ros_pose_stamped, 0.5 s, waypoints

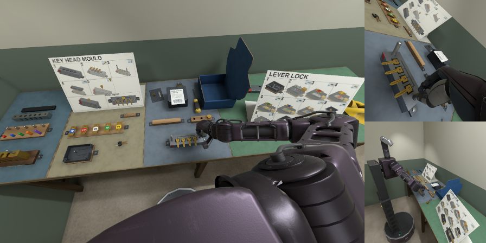R 366 -222 76, 2 0 -100, 98 18 2, 3, tips 13 30 104, 20 44 105, 5 48 106, -9 36 47, -19 35 42. Base. Head -21 58. Camera 114 -28 678, 50 -19 -85, -36 -93 0
pose: {position: {x: 0.3664, y: -0.2222, z: 0.0762}, orientation: {x: 0.642, y: 0.767, z: 0.008, w: 0.007}}
gripper: {position: 0.0033}
thumb: {thumb_x: 0.0133, thumb_y: 0.0303, thumb_z: 0.1045}
index: {index_x: 0.0205, index_y: 0.0444, index_z: 0.1053}
middle: {middle_x: 0.0055, middle_y: 0.0480, middle_z: 0.1056}
ring: {ring_x: -0.0086, ring_y: 0.0360, ring_z: 0.0474}
little: {little_x: -0.0185, little_y: 0.0353, little_z: 0.0425}
base: {forward: 0.0000, left: 0.0000, turn_left: 0.000}
head: {pan: -0.373, tilt: 1.010}

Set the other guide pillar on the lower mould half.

pose: {position: {x: 0.3656, y: -0.2221, z: 0.0748}, orientation: {x: 0.642, y: 0.767, z: 0.008, w: 0.007}}
gripper: {position: 0.0102}
thumb: {thumb_x: 0.0132, thumb_y: 0.0256, thumb_z: 0.1047}
index: {index_x: 0.0203, index_y: 0.0490, index_z: 0.1057}
middle: {middle_x: 0.0055, middle_y: 0.0525, middle_z: 0.1059}
ring: {ring_x: -0.0087, ring_y: 0.0361, ring_z: 0.0474}
little: {little_x: -0.0183, little_y: 0.0353, little_z: 0.0423}
base: {forward: -0.0001, left: 0.0000, turn_left: 0.000}
head: {pan: -0.372, tilt: 1.007}
